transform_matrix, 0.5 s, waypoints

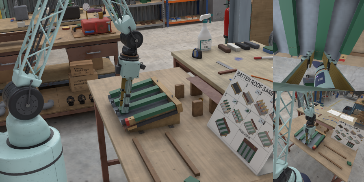R 437 -230 83, -12 12 -98, -72 -69 0, 37. Base. Camera -902 -1069 816, 80 46 -38, 47 -88 -6
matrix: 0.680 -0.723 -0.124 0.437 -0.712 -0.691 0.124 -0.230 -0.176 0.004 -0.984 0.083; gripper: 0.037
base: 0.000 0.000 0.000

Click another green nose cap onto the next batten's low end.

matrix: 0.680 -0.723 -0.124 0.438 -0.713 -0.691 0.115 -0.231 -0.169 0.010 -0.986 0.078; gripper: 0.052
